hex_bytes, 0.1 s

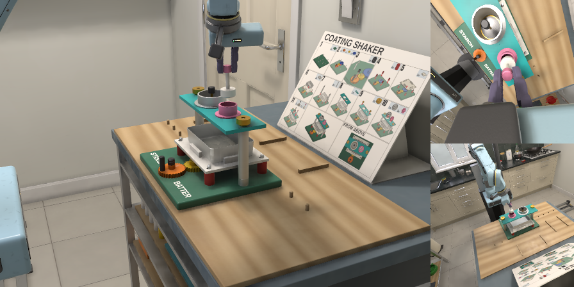R 11 238 999, -1 95 30, 100 -1 7, 16. Camera 1367, -1 38 93, 100 2 0

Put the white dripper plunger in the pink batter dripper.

7ED7FE84B8147ED807FFF
